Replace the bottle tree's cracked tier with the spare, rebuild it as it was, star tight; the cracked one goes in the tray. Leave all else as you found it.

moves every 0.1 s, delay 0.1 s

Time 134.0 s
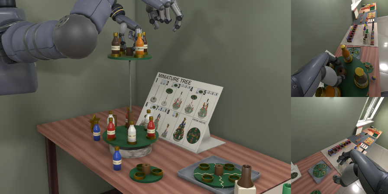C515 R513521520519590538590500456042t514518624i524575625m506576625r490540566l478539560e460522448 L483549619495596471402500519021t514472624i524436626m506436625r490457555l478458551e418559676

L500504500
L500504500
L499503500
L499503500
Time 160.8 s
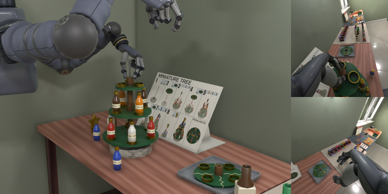C515 R512521520519590538590500456042t514518624i524575625m506576625r490540566l478539560e460522448 L484577619492594466406504535027t515476624i524434626m505435625r490457556l478458551e405577675

L501491537503504499500t500505500i500491499r500501504l500501503
L496506551504506499500m501494500r500502507l501502505
L491520556505508499500i500499500r500501504l501501503
L488533554506510498500r500499503
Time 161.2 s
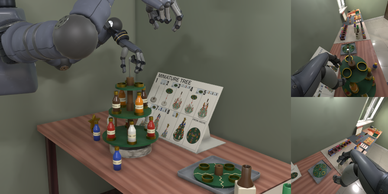C515 R512521520519590539590500456042t514518624i524575625m506576625r490540566l478539560e460522448 L483577636491595471409504541042t515482624i524424626m506425625r490459562l478461555e402573679

L487540549507511497500r500500502l500500502
L486546545508512497500r500500502
L486548542508512496500l500500502
L485550539508512496500r500501501l500500502
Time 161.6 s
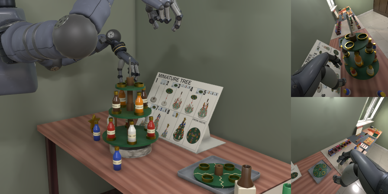C515 R512521520519590539590500456042t514518624i524575625m506576625r490540566l478539560e460522448 L477594657491598482417503556042t515482624i524424626m506425625r490459564l478461558e390574684

L482551537508512496500r500501501
L479552534507512495500r500501501
L478552532506511495500
L476551528505509496500
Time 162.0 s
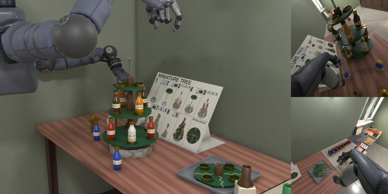C515 R512521520519590539590500456042t514518624i524575625m506576625r490540566l478539560e460522448 L470617673496600493428502570042t515482624i524424626m506425625r490460566l478461560e381577684

L476547524505508497500
L483536518504506498500
L493524512502503499500
L499512505501501499500
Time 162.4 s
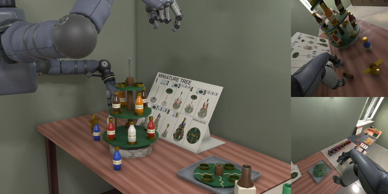C515 R512521520519590538590500456042t514518624i524575625m506576625r490540566l478539560e460522448 L461635683500600499436500577042t515482624i524424626m506425625r490460566l478461560e374580683

hold
hold
hold
L500505500t500495500i500505500m500504500
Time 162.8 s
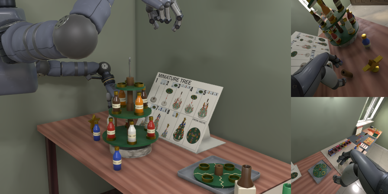C515 R512521520519590539590500456042t514518624i524575625m506576625r490540566l478539560e460522448 L462637684500600500436500577042t515482624i524424626m506425625r490460566l478461560e374581682

L500510499i500506500
L500514499t500495500i500506500m500504500
L501514500t500495500i500506500m500504500
L501510500t500496500i500506500m500504500
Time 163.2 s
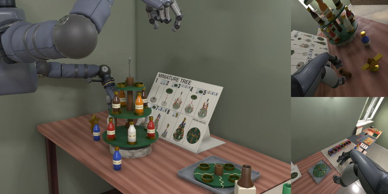C515 R512521520519590538590500456042t514518624i524575625m506576625r490540566l478539560e460522448 L461641683500600500436500577032t515477625i524431626m506430625r490460566l478461560e375582681

L500505500t500495500i500506500m500504501
Lt500495500i500506500m500504501
Lt500495500i500506500m500505500
L500500500t500500499i500502500m500506500
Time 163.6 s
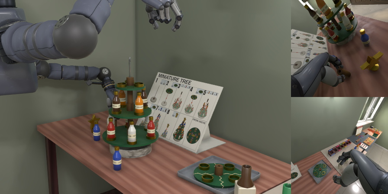C515 R512521520519590538590500456042t514518624i524575625m506576626r490540566l478539560e460522448 L462643683500600500436500577021t515472625i524437626m506434626r490460566l478461560e375583680

Lt500500499m500506499
Lm500506500
Lt501499500i499503499m500501499
Lt501492499i499505499m500502499r500500499l501500499
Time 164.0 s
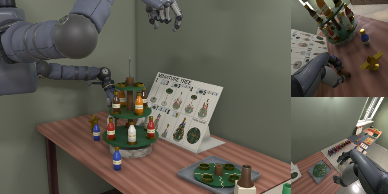C515 R512521520519590538590500456042t514518624i524575625m506576625r490540566l478539560e460522448 L462643683500600500436500577018t514473624i524439626m507441626r490460566l478461560e375583680

Lt501487497i499507498m500504498r500500497l501500497
Lt501486497i499507498m499505498
Lt501490497m499504498r500500497l501500497
Lr500500497
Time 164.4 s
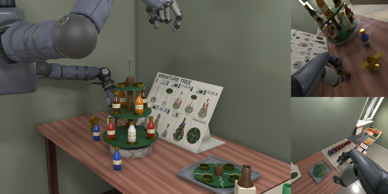C515 R512521520519590538590500456042t514518624i524575625m506576625r490540566l478539560e460522448 L462643683500600500436500577016t514471624i524440626m506441625r490460563l479461557e375583680

Lr500500497l500500498
Lt501490498r500500497l500500498
L500498500
L500490500r500499497l500499498
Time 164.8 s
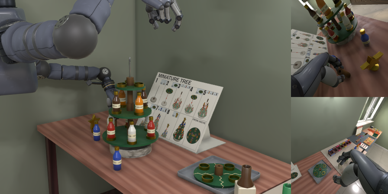C515 R512521520519590538590500456042t514518624i524575625m506576625r490540566l478539560e460522448 L462643683500600500436500577016t514471624i524440626m506441625r490460559l479461554e375583680

L500479498
L503463488
L507451477r499499499l500499499
L510444469
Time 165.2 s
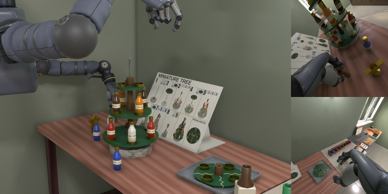C515 R512521520519590538590500456042t514518624i524575625m506576625r490540566l478539560e460522448 L463632680500600500436500577016t514471624i524440626m506441625r490459557l479460552e374581682

L512443465t501488497r500499499l500499499
L512443465t501487496i498508497m500504498r500498499
L512443465t501489497
L513443466t501490498i499507498m500503499
